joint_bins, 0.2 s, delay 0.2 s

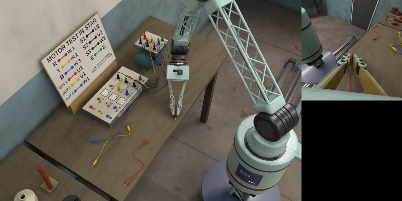R joints 108 45 123 37 59 9, 60 -474 827, 67 38 -64, 49 -87 0, 10. Torso joints 41. Base. Camera 1029 17 2281, -51 -35 -78, -55 83 -1

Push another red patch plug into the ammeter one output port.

124 114 124 128 127 146 0 128 128 128 128
